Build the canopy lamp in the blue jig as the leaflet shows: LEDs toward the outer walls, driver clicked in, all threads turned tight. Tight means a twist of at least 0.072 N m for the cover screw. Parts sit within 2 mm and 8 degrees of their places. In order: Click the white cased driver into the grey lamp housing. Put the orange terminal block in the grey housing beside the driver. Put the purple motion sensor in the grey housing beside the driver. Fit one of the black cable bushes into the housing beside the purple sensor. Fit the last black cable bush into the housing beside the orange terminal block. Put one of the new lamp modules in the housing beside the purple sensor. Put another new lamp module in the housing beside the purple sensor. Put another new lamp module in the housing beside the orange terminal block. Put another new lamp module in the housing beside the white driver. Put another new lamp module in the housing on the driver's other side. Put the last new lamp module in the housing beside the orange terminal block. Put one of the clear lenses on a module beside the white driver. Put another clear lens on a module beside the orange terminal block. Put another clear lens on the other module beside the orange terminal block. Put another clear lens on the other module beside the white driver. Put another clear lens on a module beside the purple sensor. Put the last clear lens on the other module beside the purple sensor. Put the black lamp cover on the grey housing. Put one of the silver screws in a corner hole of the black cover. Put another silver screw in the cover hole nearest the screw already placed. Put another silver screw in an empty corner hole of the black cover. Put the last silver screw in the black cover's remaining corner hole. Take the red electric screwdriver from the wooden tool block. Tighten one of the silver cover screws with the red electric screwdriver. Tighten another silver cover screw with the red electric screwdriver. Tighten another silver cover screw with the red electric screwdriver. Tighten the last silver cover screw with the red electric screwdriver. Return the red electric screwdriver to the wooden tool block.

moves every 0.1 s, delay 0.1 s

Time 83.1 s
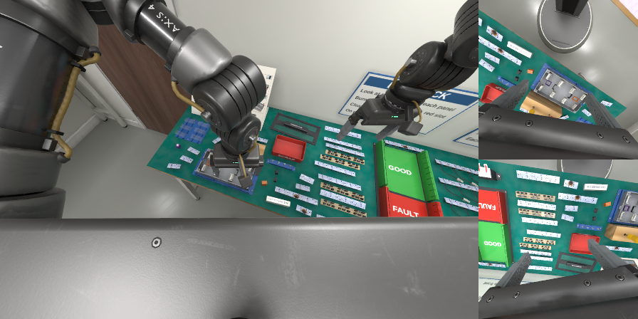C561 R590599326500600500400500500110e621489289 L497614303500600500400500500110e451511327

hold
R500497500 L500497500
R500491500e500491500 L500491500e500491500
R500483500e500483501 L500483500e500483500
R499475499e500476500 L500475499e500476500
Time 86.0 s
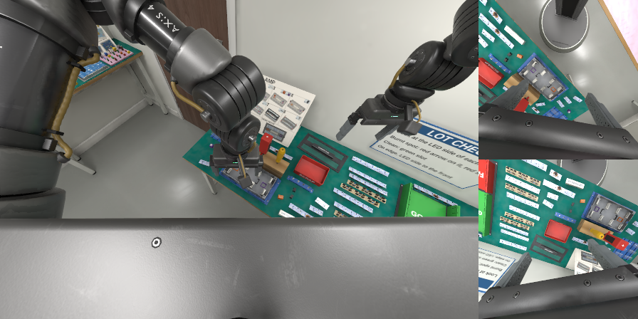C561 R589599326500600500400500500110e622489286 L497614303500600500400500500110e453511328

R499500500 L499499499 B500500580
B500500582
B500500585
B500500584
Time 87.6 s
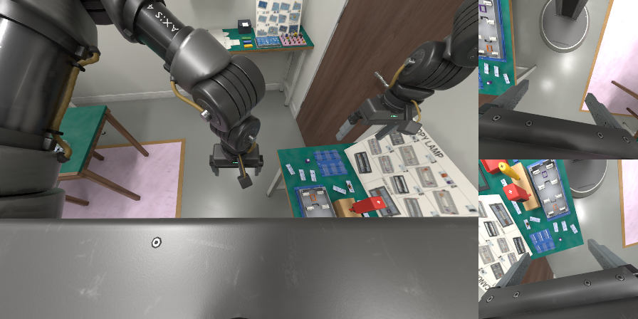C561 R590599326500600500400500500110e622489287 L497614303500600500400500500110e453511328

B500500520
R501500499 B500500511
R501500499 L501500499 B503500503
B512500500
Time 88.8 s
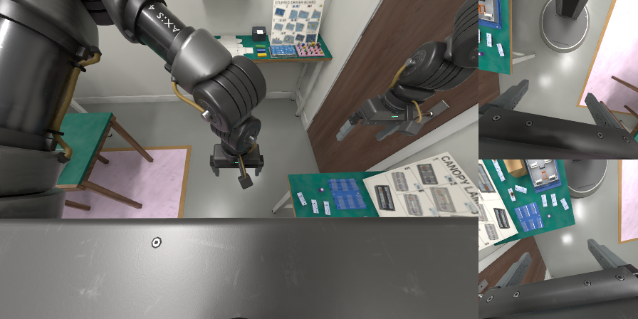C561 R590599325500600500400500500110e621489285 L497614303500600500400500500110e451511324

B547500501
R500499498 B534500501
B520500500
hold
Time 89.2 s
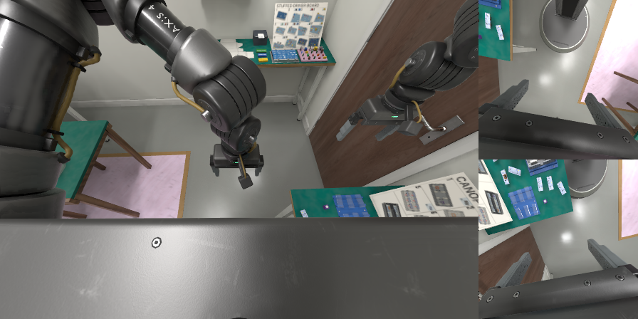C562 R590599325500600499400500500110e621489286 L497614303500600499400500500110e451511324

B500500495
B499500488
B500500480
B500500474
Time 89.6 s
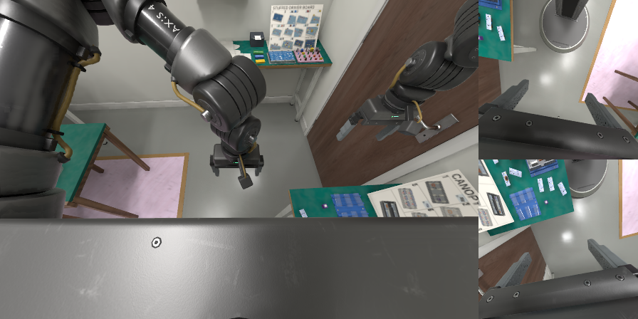C561 R590598326500600500400500500110e621489291 L497614304500600500400500500110e451511328

B500500467
R501500500 B500500460
R501499497 L501499498 B500500453
B499500448
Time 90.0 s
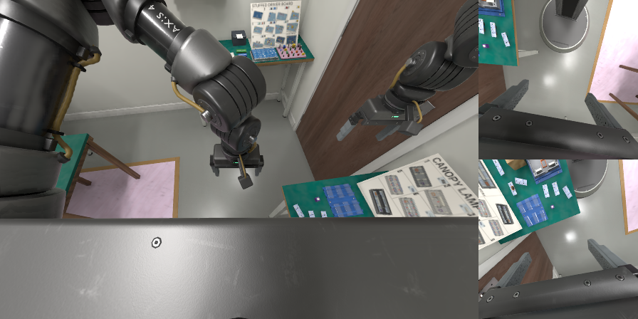C561 R590599325500600500400500500110e620489290 L497614303500600500400500500110e450511326

B500500442
R501500500 B500500437
B500500432
B500500428
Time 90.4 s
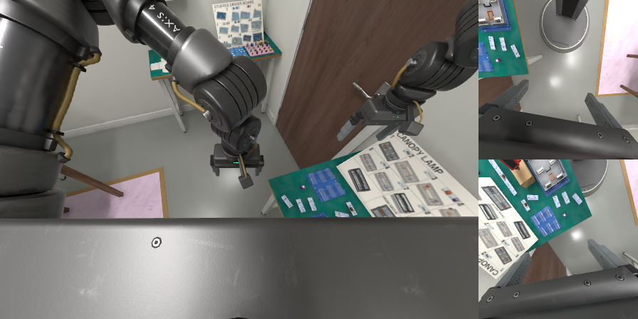C561 R590599325500600500400500500110e620489291 L497614303500600500400500500110e449511326

B500500424
L501499498 B500500422
B500500419
B500500416
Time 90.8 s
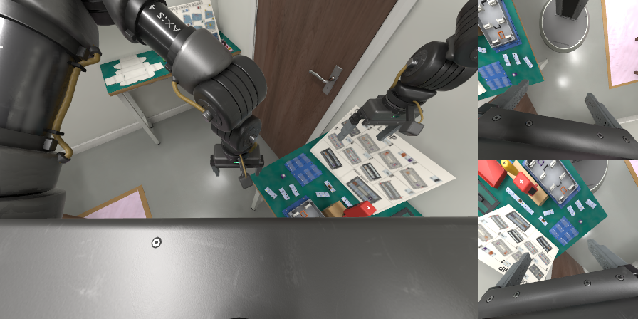C561 R590599325500600500400500500110e619489292 L497614303500600500400500500110e448511326

R499500499 B500500414
B500500413
B500500413
B500500413
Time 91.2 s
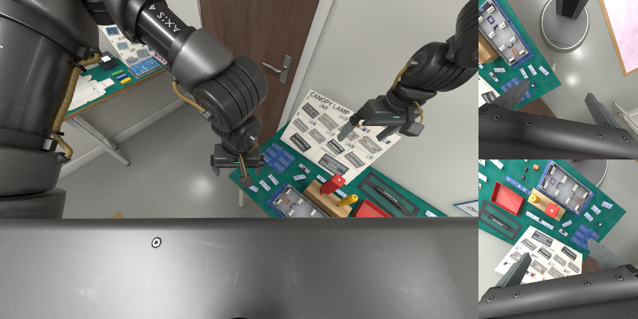C561 R590599325500600500400500500110e619489292 L497614303500600500400500500110e448511326

B500500412
B500500415
B500500418
B500500420
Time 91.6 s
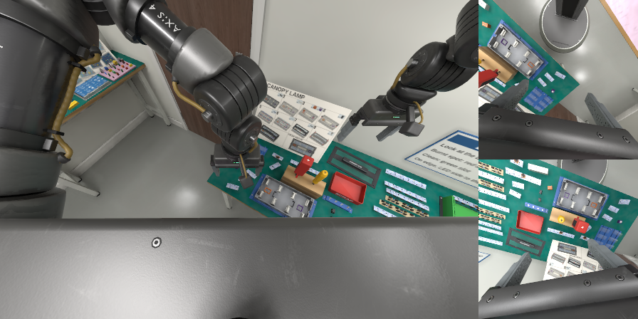C561 R590599325500600500400500500110e619489292 L497614303500600500400500500110e448511326

B500500423
B500500426
B500500431
B500500436
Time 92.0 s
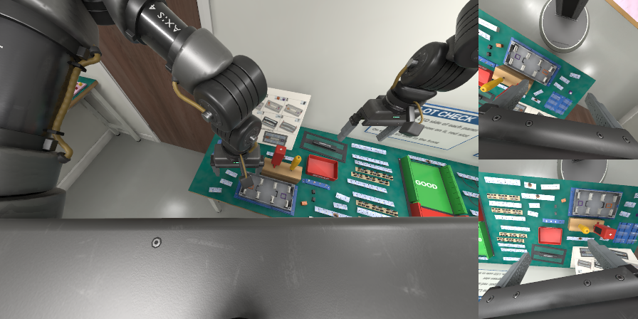C561 R590599325500600500400500500110e620489291 L497614303500600500400500500110e449511326

L499500500 B500500441
R499499501 B500500447
B500500452
L499500500 B500500459
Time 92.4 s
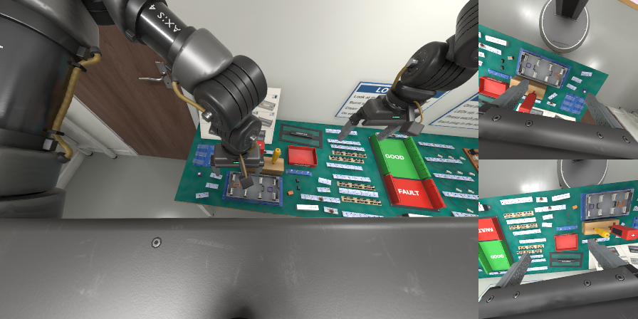C561 R590599325500600500400500500110e620489290 L497614303500600500400500500110e450511327

R499500500 B500500465
B500500472
B500500479
B500500486
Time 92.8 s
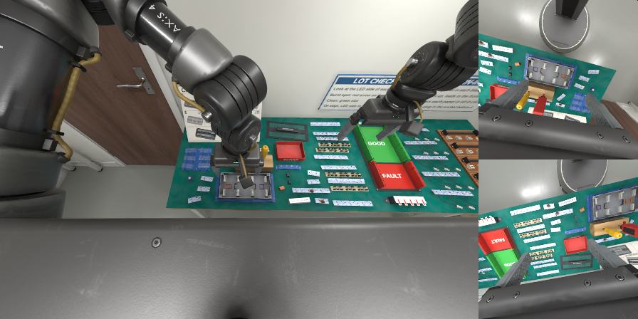C561 R590599325500600500400500500110e621489289 L497614303500600500400500500110e450511327

R498500501 L498500500 B500500493
hold
hold
hold
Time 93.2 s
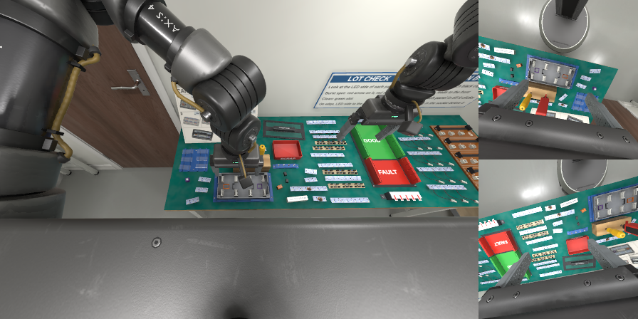C561 R590599326500600500400500500110e621489289 L497614303500600500400500500110e451511327

hold
hold
hold
R502499500
R505499500501501500500
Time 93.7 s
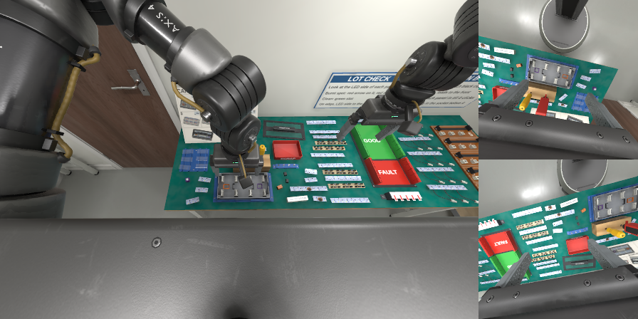C561 R590599326500600500400500500110e621489289 L497614303500600500400500500110e451511327

R510498500502502500500
R516497499502503500500
R521496498503503500500e512500482
R525496496503504501500e515500478
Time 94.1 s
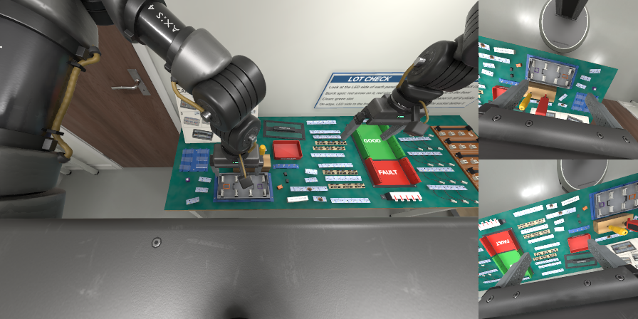C561 R594598326500600502400500502110e624489285 L497614303500600500400500500110e451511327

R528496494504505501500e518502473
R530497493504505501500e521506471
R532500491504505501500e523510468
R534503489504505502500e525514465
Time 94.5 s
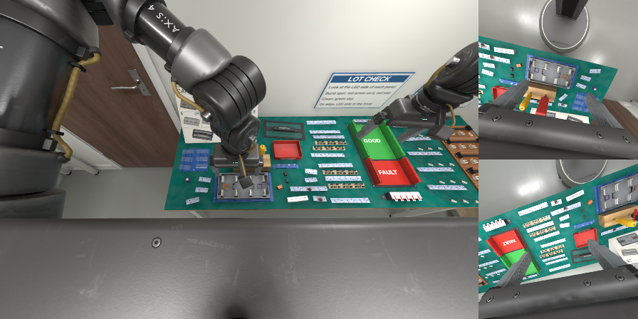C561 R605597324499600507400498509110e632490275 L497614303500600500400500500110e451511327

R533507486504505503500e526518463
R529511483504505504500
R524516482504504505500
R519521482503503506500
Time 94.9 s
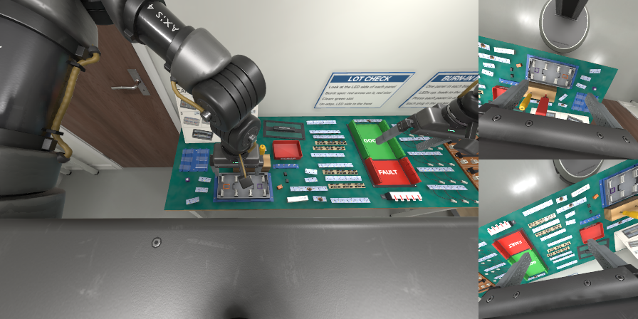C561 R618599318495599513401493515110e642498260 L497614303500600500400500500110e451511327

R512527482502501506500e523539471
R504532484502499507500e522545475
R495535487502497508500e520550480
R486538490502494509500e517554486
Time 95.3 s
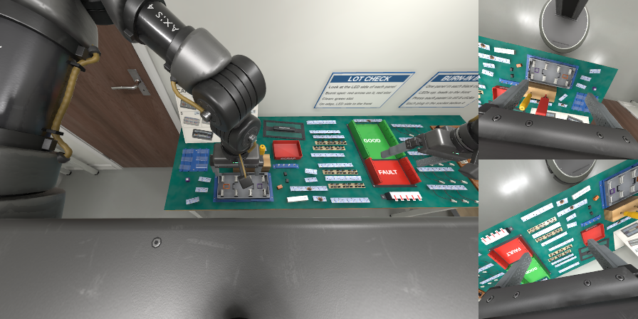C561 R623610311485597517403483516110e652514247 L497614303500600500400500500110e451511327

R476540493501491509500e514558495
R467540497501488509500e511558503
R461538501502486509500e505556512
R454535505503483508500
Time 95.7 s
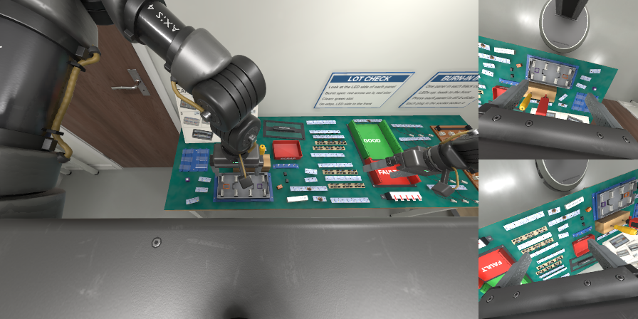C561 R614626308471594517405470504110e658537244 L497614303500600500400500500110e451511328

R448531507503480507500e498551530
R447527508503478505500e493545537
R447521510504476503500e489538543
R448518508504475502500e486530546
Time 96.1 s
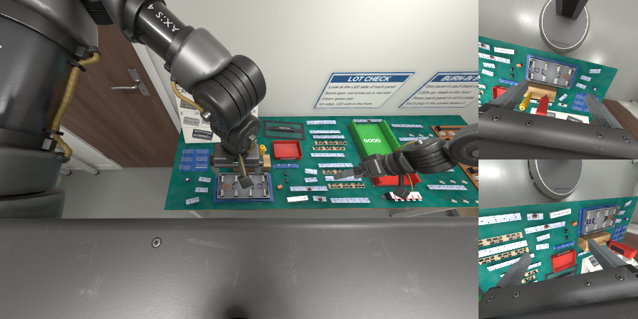C561 R594639311457590511411460477110e657557255 L497614303500600500400500500110e451511327

R450514508505473500500e483521550
R456511508506473498500e480513552
R463507508506473496500e478506551
R469505508507473495500e476499550
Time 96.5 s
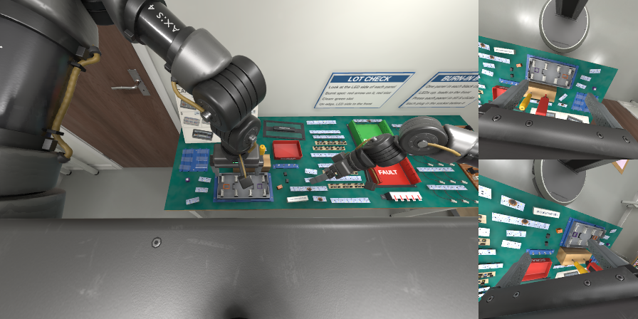C561 R575645314455589500426463444110e650567275 L497614303500600500400500500110e451511327

R475503508507473493500e474494549
R482502509507474492500e474486546
R488500510507475491500e474482542
R495499511507477490500e473480538
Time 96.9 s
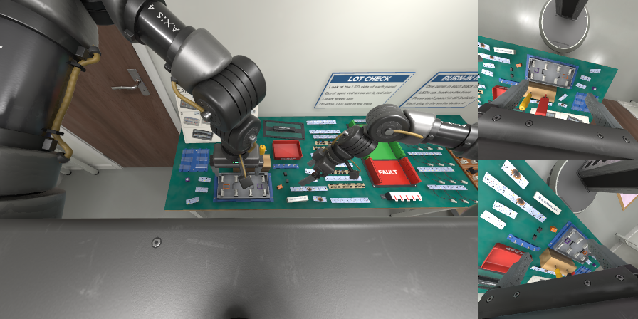C561 R564647318465593493451475417110e640565295 L497614303500600500400500500110e451511327

R499498511506479489500e476477533
R503496512506481489500e476476529
R505495513505483490500e478477524
R507494512505486490500e479477521
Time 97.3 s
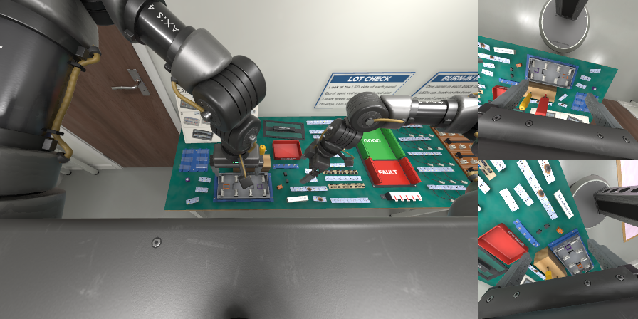C561 R563646322481598494476489404110e630556309 L497614303500600500400500500110e451511327

R508494511505488491500e482478517
R509494510504490492500e486481512
R507494509503491493500e488484510
R506496507502493495500e488489508
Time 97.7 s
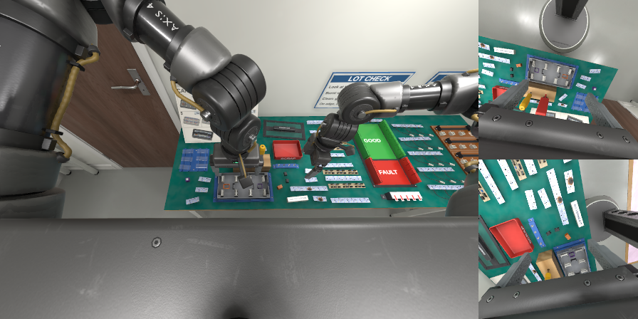C561 R567644327494600498493497400110e623547316 L497614303500600500400500500110e451511327

R504497505501496496500
R502498503501498498500
hold
hold
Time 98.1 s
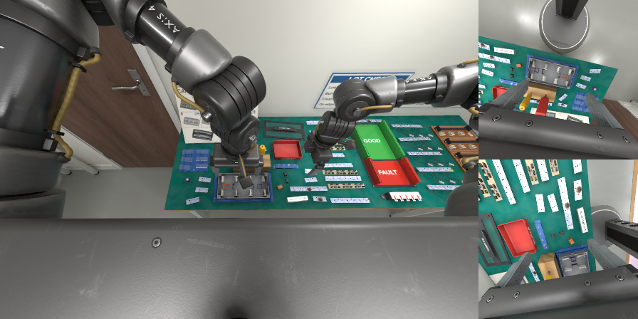C561 R568643329500600500500500400110e620544318 L497614303500600500400500500110e451511327

hold
hold
R501515489500499500460 L480511502500492500500
R501530477500498500460 L461522504500483500500
R501538471500498500460 L450528505500478500500
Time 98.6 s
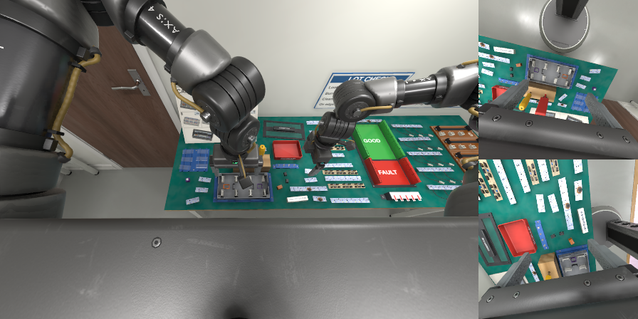C561 R568645328500600500501500400109e620545318 L494615304500600500400500496110e449512328

R499536472500498500460 L450527505500479500500
R500537472500498500460e499529498 L450527504500479500500e459524507
R501537471500497500460 L451527504500479500500e456524504
R502537471500497500460 L452527504500479500500
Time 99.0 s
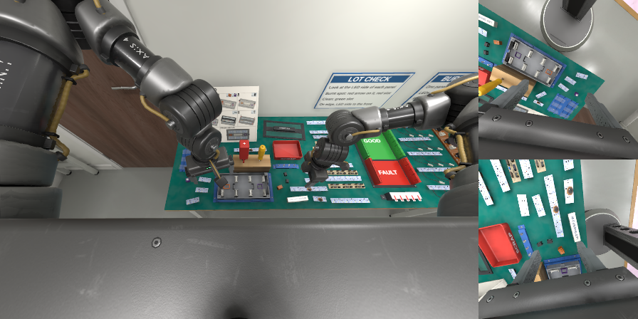C561 R569660316500600500504500400070e621558317 L475627305500600500406500467110e433523333

R501536472500498500460 L451527504500479500500
R501531478500499500470 L451528505500478500500
R500523486500499500500e503524490 L451527505500479500500e441532488
R500514493e505518490 L451527505501479501500e437535481
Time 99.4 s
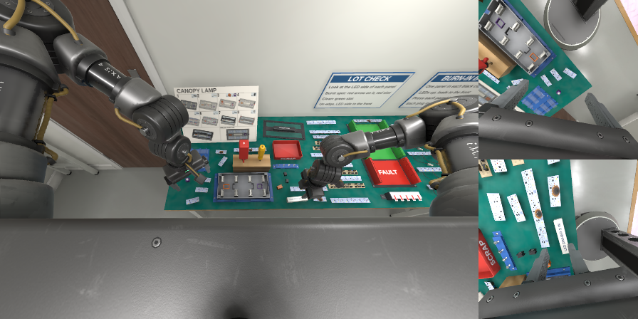C561 R569675306500600500507500400030e620571314 L455638308500600500420500440110e410534333

R500506498e505511492 L451527504501479501500e435538474
Re503504496 L452527504500479500500e436536467
L451527504500479500500e441529461
L451528505500479500500e444527457
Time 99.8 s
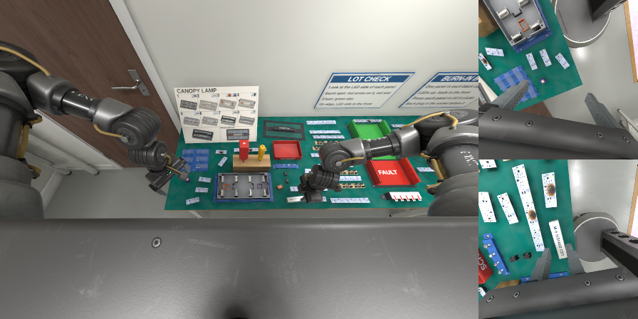C561 R569679304500600500508499400029e622576311 L435649309500600500442500419110e384549323

L453526505501479500500e453522457
L460522503501482501500e464517464
L469516503501487501500e477509474
L483510502500492500500e489504486
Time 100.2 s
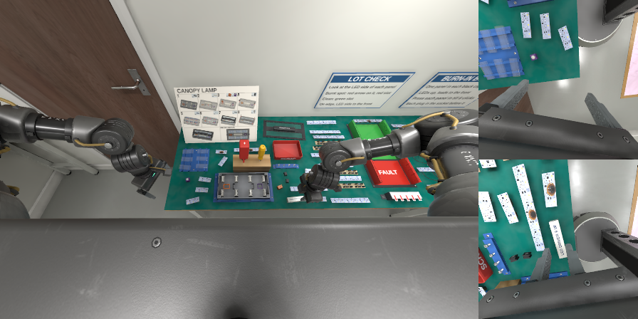C561 R569678304500600500507500400029e622576311 L416660311500600500467500406110e365558306

L492505501
hold
hold
hold
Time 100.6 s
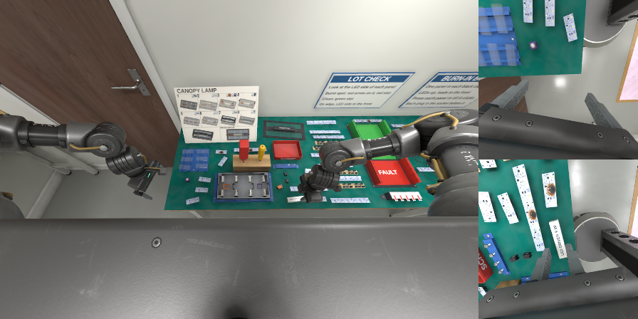C561 R569678304500600500507500400029e622576311 L411662312500600500474500403110e361559302

R500517499501498500500
R499533498
R500538498500498500500
R500529500
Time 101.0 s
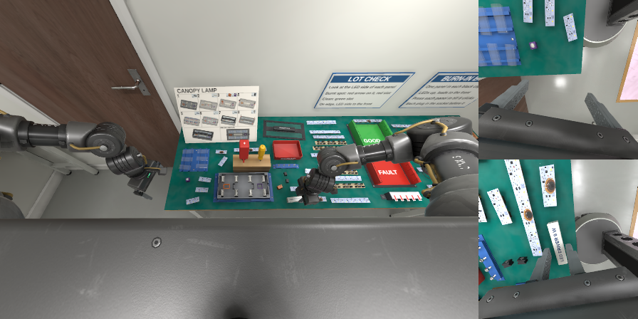C561 R569687304500600500509500400029e621581310 L411662312500600500474500403110e361559302

R500518500
R500508500e499503500 L499500500
R500502500e500499501
Re500500500
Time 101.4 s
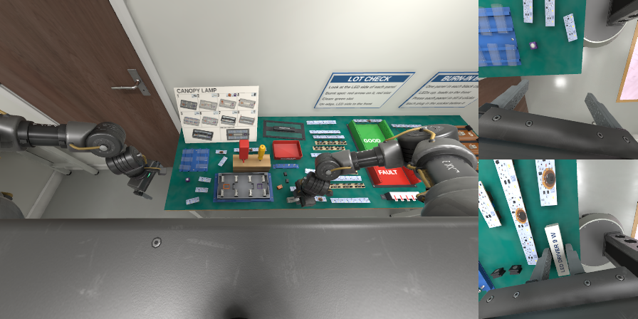C561 R569693304500600500510500401029e619586308 L411662312500600500474500403110e361559302

hold
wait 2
R500500500500500500483
hold
hold
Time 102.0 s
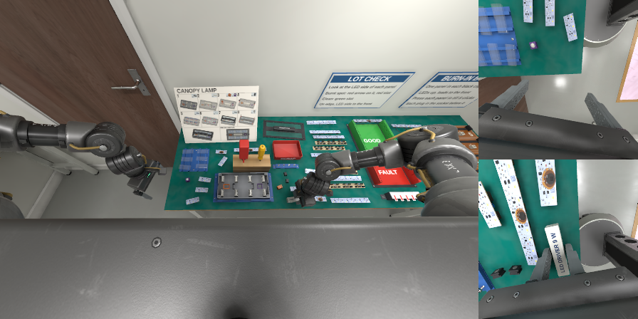C561 R569693304500600500510500401029e619586308 L411662312500600500474500403110e361559302

hold
hold
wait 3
R500492500
R500483500
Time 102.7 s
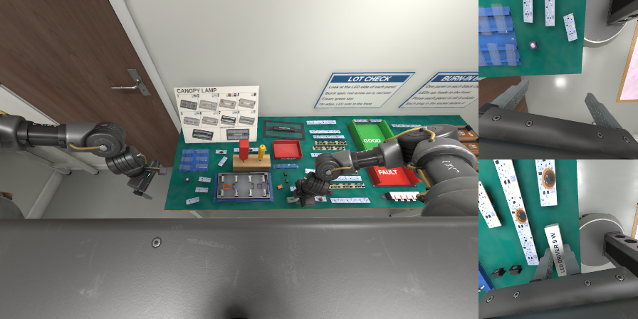C561 R569693304500600500510500401021e619586308 L411662312500600500474500403110e361559302

R497469501
R492461502e498477513
R479467505500501500500e482481522
R465481508e466492528
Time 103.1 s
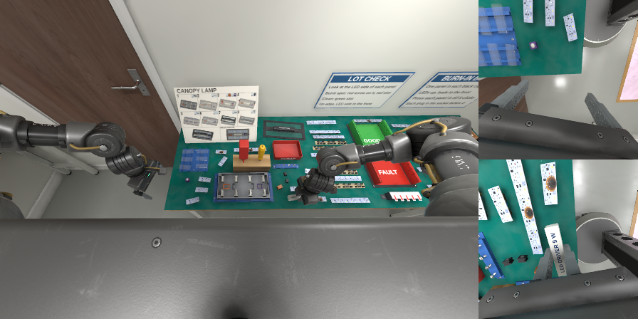C561 R568682304500600501510501400021e620579311 L411662312500600500474500403110e361559302

R454491511500502500500e453501530
R450495512500502500500
R447497513500502500500
R447497512500502500500
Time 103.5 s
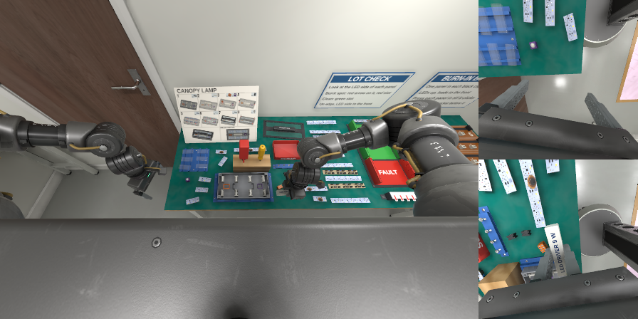C561 R551677308500600501507501400021e604578322 L411662312500600500474500403110e361559302

R448497512500502500500
R448497512500502500500e447501513
R447498512500502500500e447499511
R447498512500502500500
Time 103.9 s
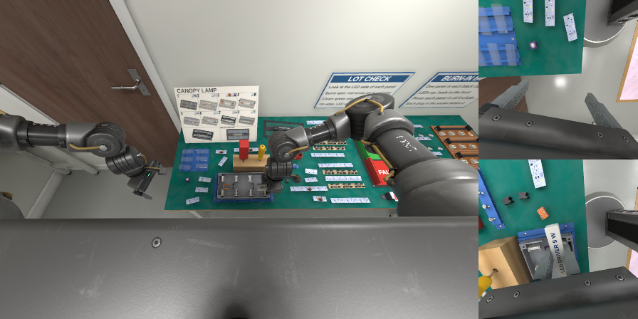C561 R530676313500600500505500400021e582580329 L411662312500600500474500403110e361559302

R447497513500502500500
R451498512500502500500
R465504508
R482511504
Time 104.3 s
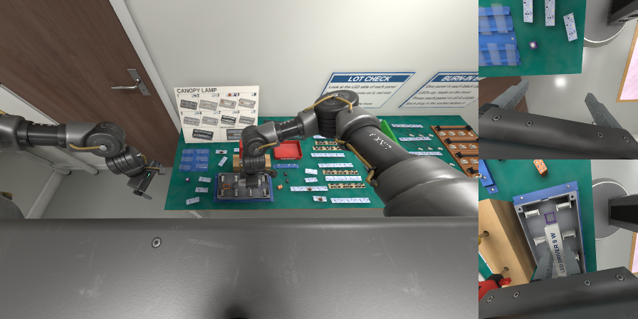C561 R509675319500600500502500400021e562580331 L411662312500600500474500403110e361558302

R495510502501500501500
hold
hold
R500500499
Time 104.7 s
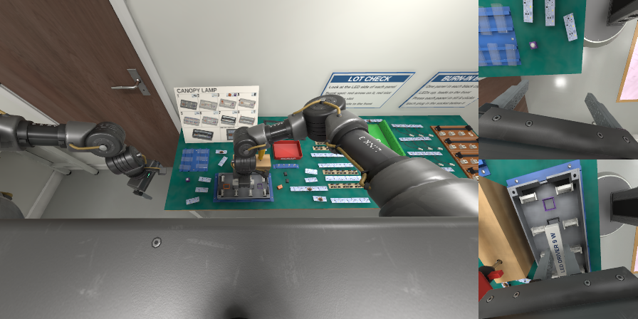C561 R504678320500600500501500400021e557582330 L411662312500600500474500403110e361558302

hold
hold
hold
hold
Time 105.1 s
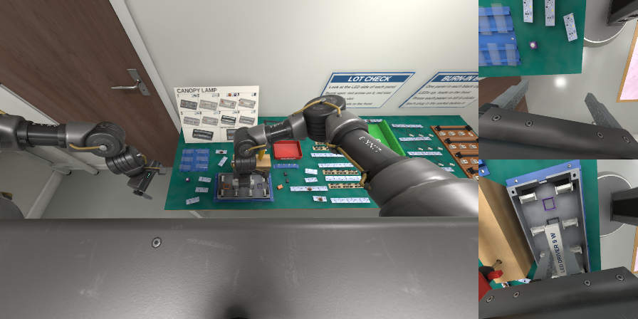C561 R504678320500600501501501400021e557582330 L411662312500600500474500403110e361559302

hold
R501519501
R502536501500501500500e497520491
R502532500
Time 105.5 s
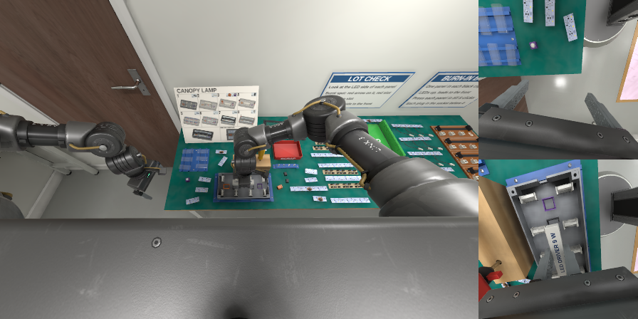C561 R504681320500600500501500400021e557584329 L411662312500600500474500403110e361559302

R500516501
R500508500
R500506499
R500504500
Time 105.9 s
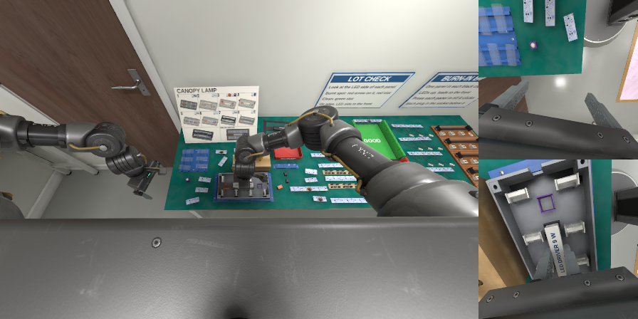C561 R504690320500600500501500400021e556589327 L411662312500600500474500403110e361559302

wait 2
R501503500
R501505500
R501506500
R501508500
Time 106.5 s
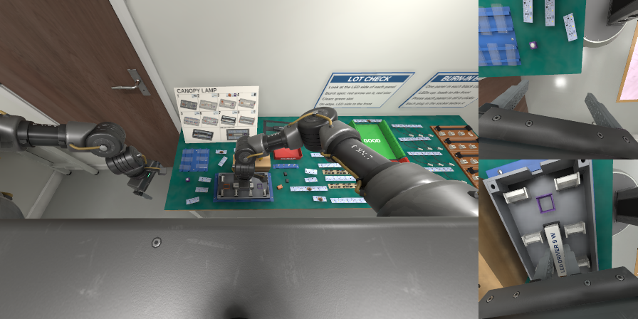C561 R504691320500600500501500400021e556590327 L411662312500600500474500403110e361559302

hold
hold
R501504500
R501502500
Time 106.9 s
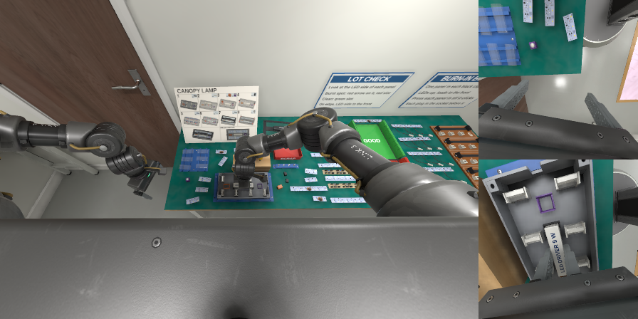C561 R504691321500600500500500400021e556590327 L411662312500600500474500403110e361559302

R501499500
R501496500
hold
R500496500
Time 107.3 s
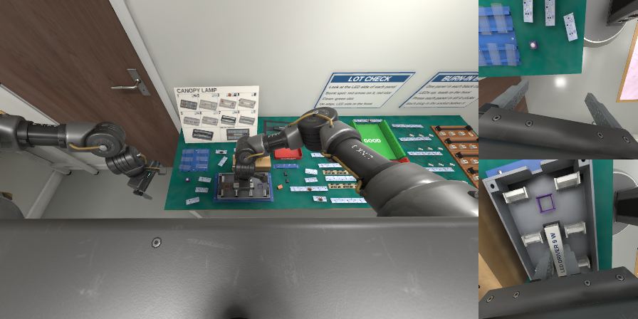C561 R504691320500600500501500400021e556590326 L411662312500600500474500403110e361559302

hold
hold
hold
R500500500
R500502500500500500511
